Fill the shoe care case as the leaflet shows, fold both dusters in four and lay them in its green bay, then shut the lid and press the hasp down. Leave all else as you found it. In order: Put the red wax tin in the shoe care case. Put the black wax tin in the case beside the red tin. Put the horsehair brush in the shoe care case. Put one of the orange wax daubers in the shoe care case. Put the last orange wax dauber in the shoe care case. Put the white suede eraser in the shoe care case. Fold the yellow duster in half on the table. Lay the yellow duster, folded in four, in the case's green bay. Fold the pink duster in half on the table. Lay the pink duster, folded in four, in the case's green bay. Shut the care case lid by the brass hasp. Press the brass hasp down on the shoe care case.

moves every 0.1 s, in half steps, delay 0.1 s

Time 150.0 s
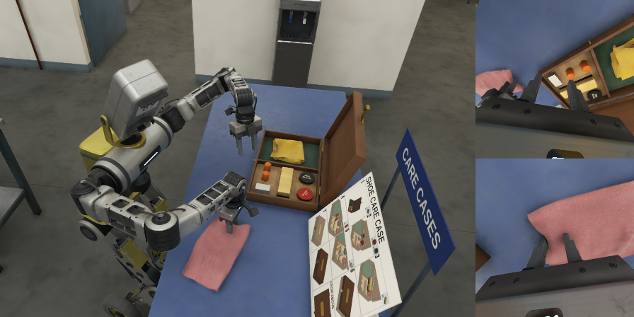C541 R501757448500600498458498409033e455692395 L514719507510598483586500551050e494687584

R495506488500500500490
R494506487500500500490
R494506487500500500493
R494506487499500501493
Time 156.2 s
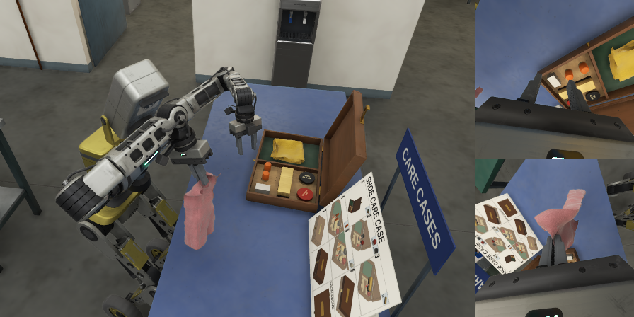C541 R480683430535592484415538537002e416651386 L514719510510598483585500553050e493687585

R501500502 B500500537
L498500501 B500500544
R500500503 B500500551
B500500558
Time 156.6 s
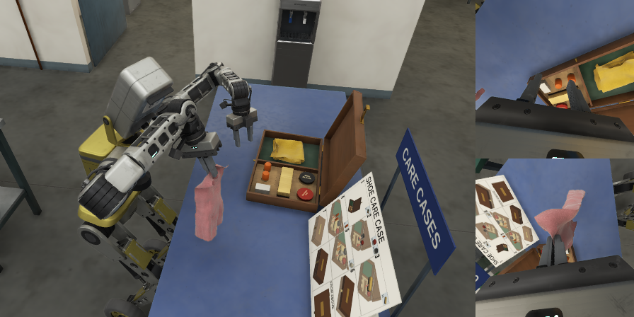C541 R487683440537592488412538527002e427651388 L510719523512598485578500563050e482687594

B500500564
R501500502 L501500502 B500500568
B500500572
B500500576
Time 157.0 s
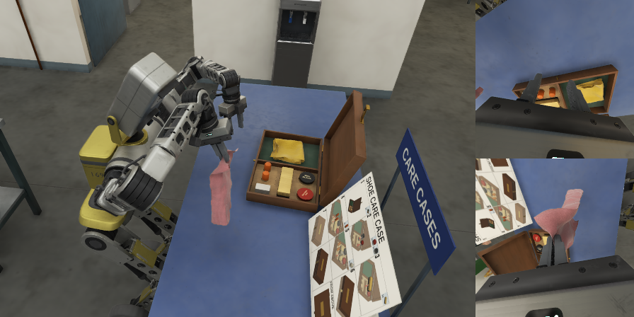C541 R496683458538592496408538508002e447651394 L502719543515598488564500577050e460687607

L498500501 B500500579
B500500580
B500500580
B500500579
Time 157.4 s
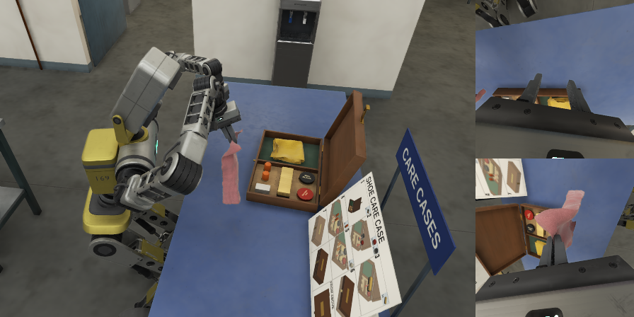C541 R501683481538592505409538486002e469651407 L486719565518598492543500590050e431687617

B500500578
B500500576
B500500573
B500500568
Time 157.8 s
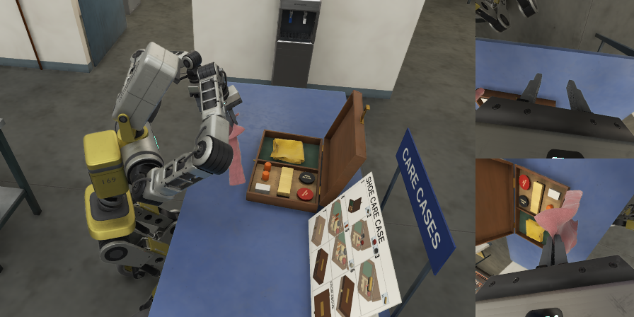C541 R500683504536592514415538465002e487651425 L466719582519598496521500598050e400687619

B500500563
B500500557
L502500500 B500500551
R501500498 B500500543
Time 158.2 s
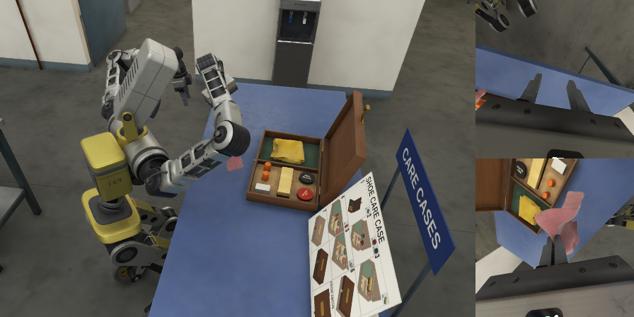C541 R496683521533592520423538449002e498651442 L448719592520598500502500600050e374687616

B500500536
L501500498 B500500528
B500500519
B500500510
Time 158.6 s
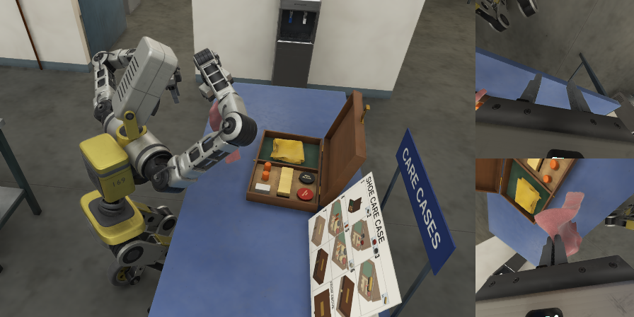C541 R493683530530592524429539442002e503651453 L437719596520598502491500600050e360687611

R501500498 L503500499
hold
hold
hold
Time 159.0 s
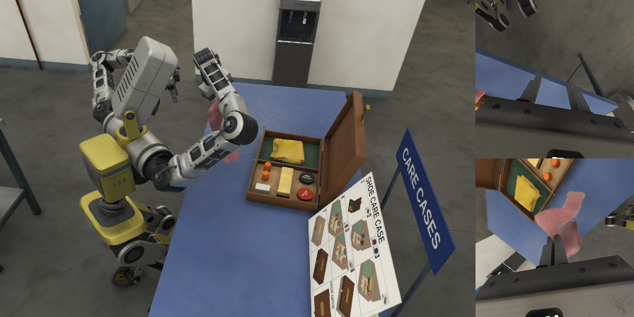C541 R492683531530592524429539441002e504651454 L436719596519598502490500600050e358687611

hold
hold
hold
hold
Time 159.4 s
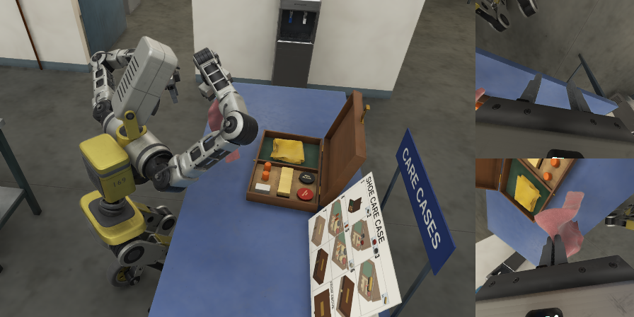C541 R492683531530592524429539441002e504651454 L436719596519598502490500600050e359687611

R512500503500506500500
R529500508503512499500
R547504518503522499500
R562506524501530498500
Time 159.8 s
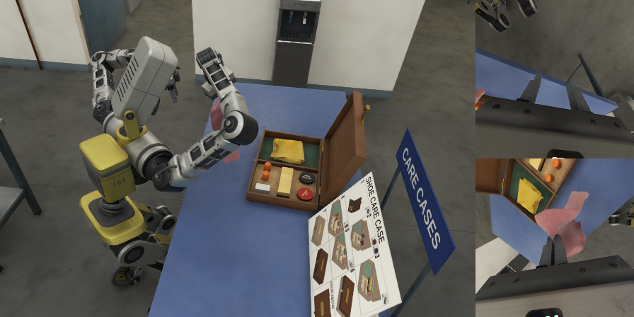C541 R497683532532592523426539446002e504652455 L436719596519598502490500600050e358687611

R569504527501534498500
R571504528501536498500e496498531
R572504526502536496500e494496534
R571502528502536496500e494500539
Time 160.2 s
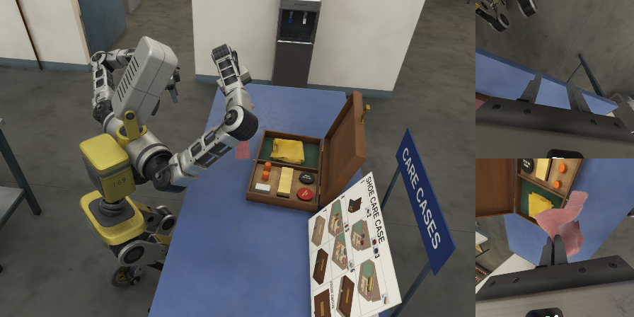C541 R512684538537592514414540468002e504652461 L436719596519598502490500600050e358687611

R569504527501534498500e496504546
R569504527501534498500e494508550
R569504527502534496500e493510553
R569504527500534496500e490512559
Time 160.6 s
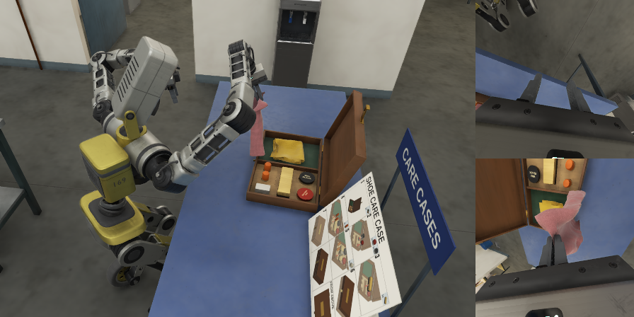C541 R529685545542591502409542495002e503654474 L436719596519598502490500600050e359687611

R569504527499534497500
R565504525501534498500
R551504519502526496500
R534500512502516496500
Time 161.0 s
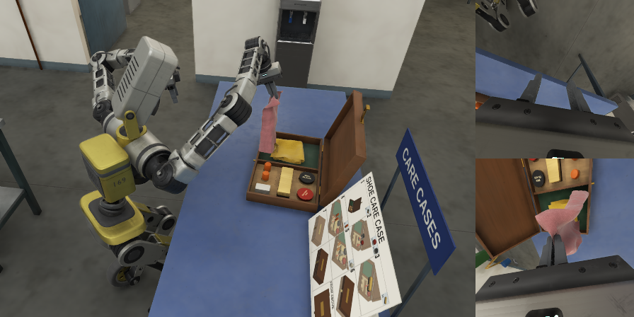C541 R542686550542591493411542515002e501657486 L436719596519598502490500600050e358686611

R517498507501508498500
hold
hold
R501502498
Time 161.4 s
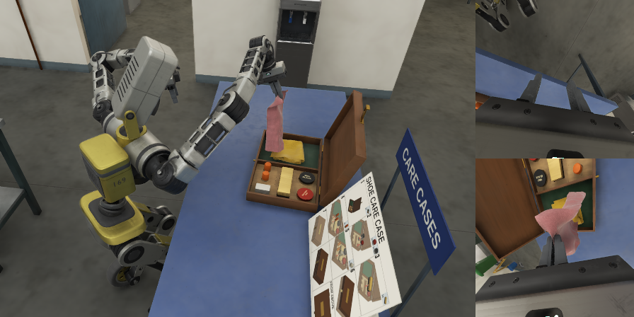C541 R545686551543590491412544519002e499660492 L436719596519598502490500600050e358686611

R503512499500500504500
R507526499502500510500
R512544498503500514500
R519556497504500517500
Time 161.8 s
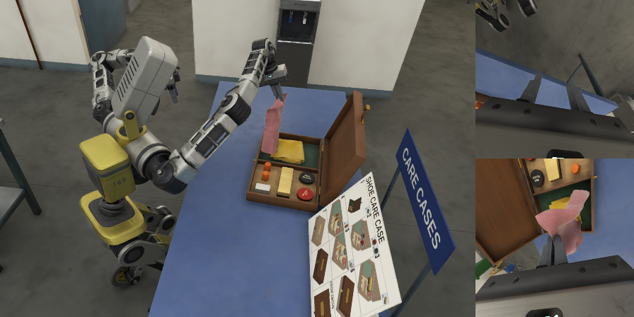C541 R546690551538592492410539520002e501661491 L436719596519598502490500600050e358686611

R529560493
R539558490e523522488
R548554490500500496500e517518490
R552550489498500490500
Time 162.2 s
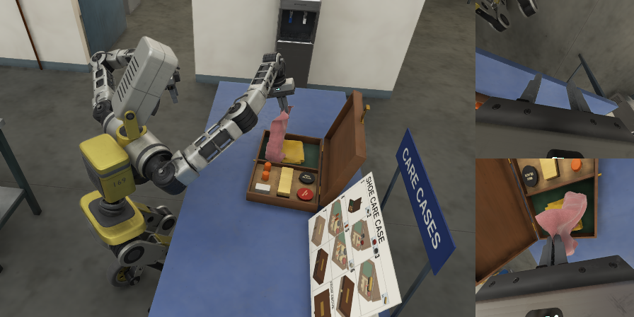C541 R553703549533594493408534520002e506667489 L436719596519598502490500600050e358687611

R556548487497500488500
R557548487497500486500
R559546488499500487500
R557546487499500487500
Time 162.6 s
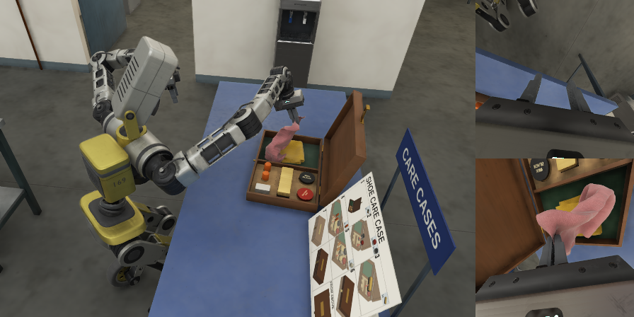C541 R566714546541591491412543519002e510672488 L436719596519598502490500600050e358687611

R553546488498500488500
R543548490499500493500
R510548498501500507500
R474544506504500521500
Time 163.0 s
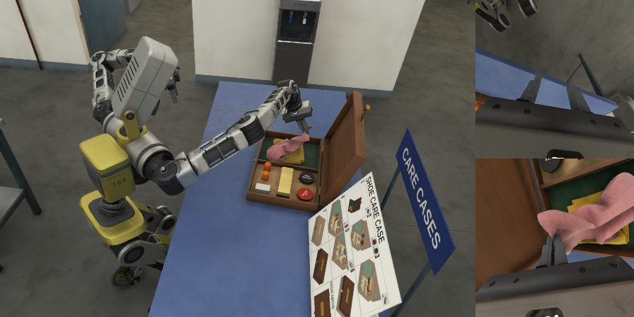C541 R576724544547588490414548519002e513678487 L436719596519598502490500600050e358687611

R464532509504500521500
R472520505504500517500
R486510503
R496502500
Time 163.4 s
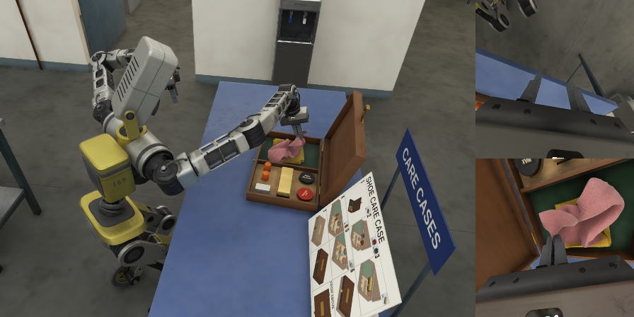C541 R570731545534594493408534520002e515682487 L436719596519598502490500600050e358687611

hold
hold
hold
R497488501500502500500
R493474501499502497500e491480505
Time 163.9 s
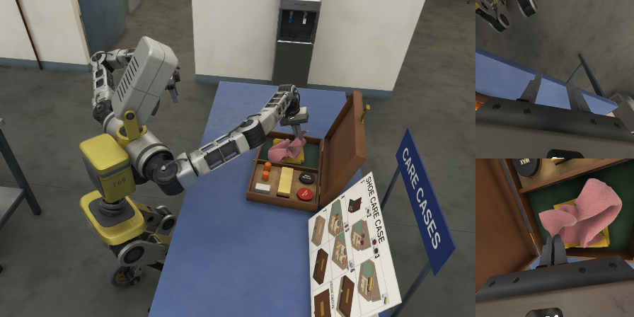C541 R569731545534594493408534520002e515682487 L436719596519598502490500600050e358687611

R483452504499502493500
R476432505498500490500
R474418506496500490500
R471412507497500488500
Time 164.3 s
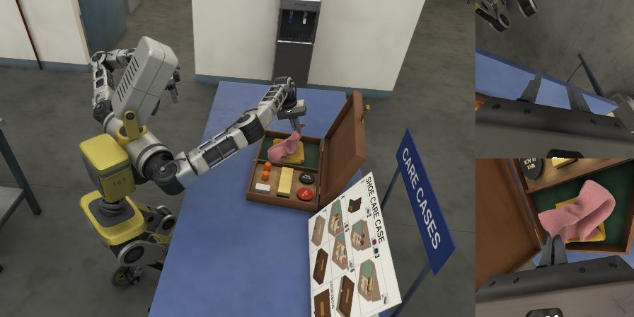C541 R566721546538592492410539520002e512676487 L436719596519598502490500600050e359687611

R471410507497500488500
R469412507498500488500e469454513
R466416508498500490500
R462422508
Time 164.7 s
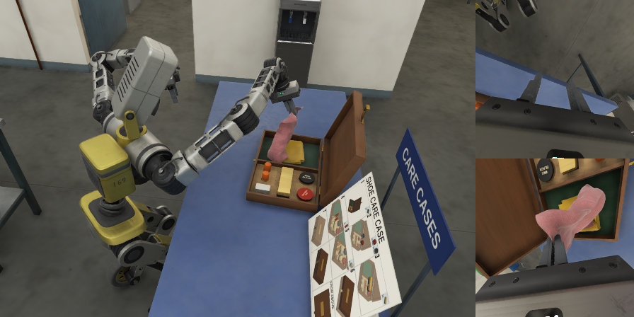C541 R560701548546588490414547519002e506666488 L436719596519598502490500600050e359687611

R454442511501502503500
R447462512502502510500
R454476511502500510500
R471486507501500507500
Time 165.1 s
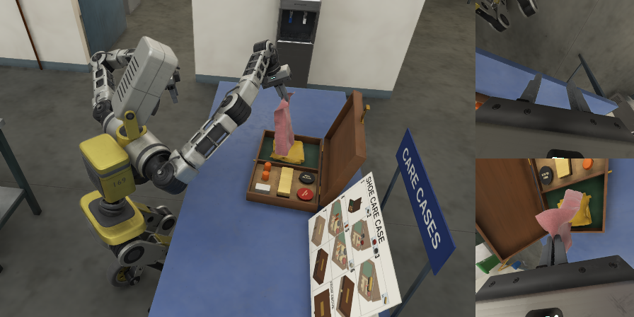C541 R549688550545589490414546520002e500661492 L436719596519598502490500600050e359687611

R486494503
hold
hold
hold
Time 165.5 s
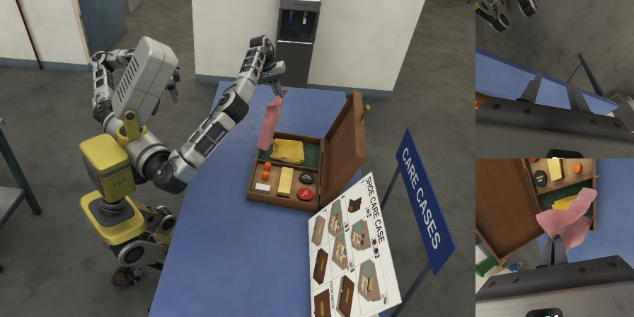C541 R545686551542590490412543520002e499660492 L436719596519598502490500600050e359687611

hold
hold
hold
hold
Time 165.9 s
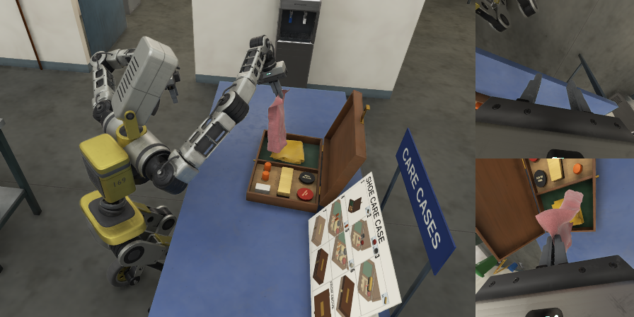C541 R545686551542590490412543520002e499660492 L436719596519598502490500600050e358687611

hold
R500502500
R503512499502500505500
R507526499502500510500
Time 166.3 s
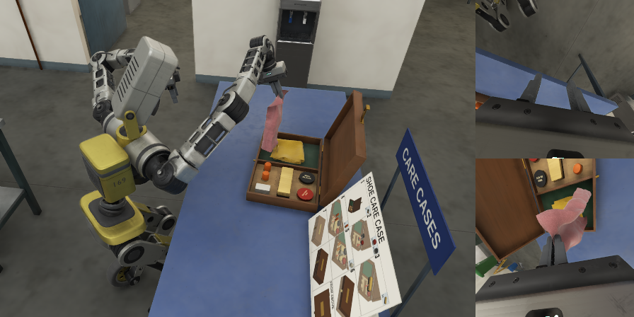C541 R545686551542590490412543520002e500661492 L436719596519598502490500600050e358687611

R514544497503500514500
R519558497504500517500
R528560495e524522489
R539556490
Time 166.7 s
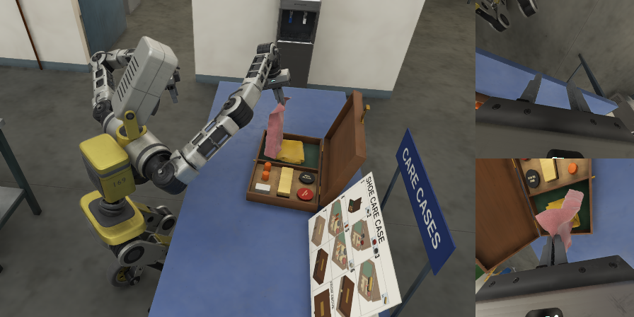C541 R548695550533594492408534521002e504665491 L436719596519598502490500600050e358687611

R546552489500500496500
R553552488498500490500
R557550487497500488500
R557548487497500486500
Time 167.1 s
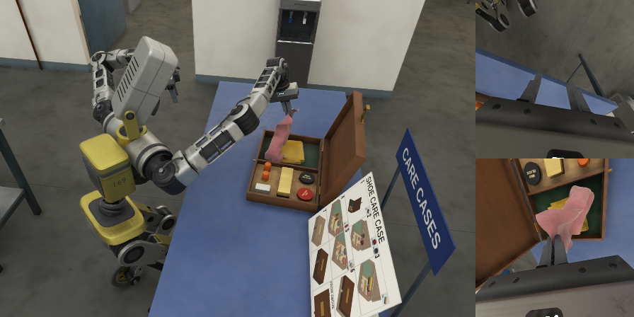C541 R558707548535593492409536521002e508670489 L436719596519598502490500600050e358687611

R557546487497500486500
R557546487497500486500
R555546488498500488500
R543548490
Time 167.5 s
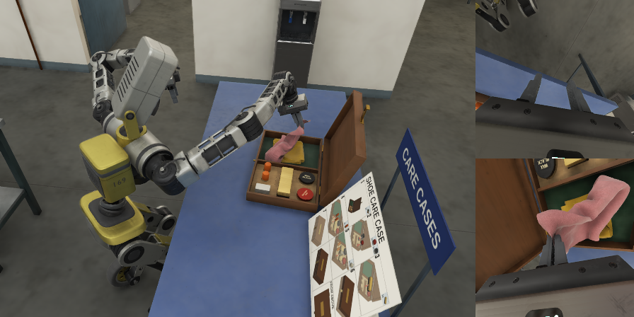C541 R572719545545588489414547519002e513677488 L436719596519598502490500600050e358687611

R508548497501500507500e506518500
R474544506505500519500
R464530509506500522500
R472520505504500517500
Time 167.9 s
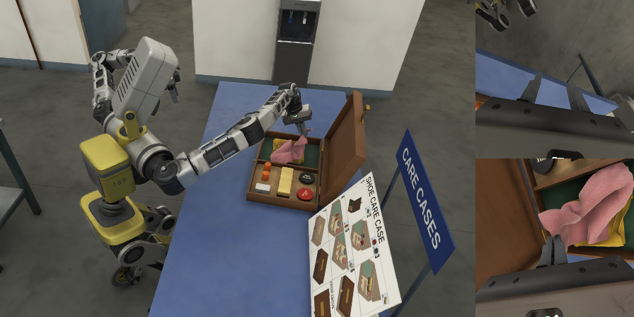C541 R573728545541591491411542520002e514680488 L436719596519598502490500600050e359687611

R485510505502500510500
R495504502
hold
hold
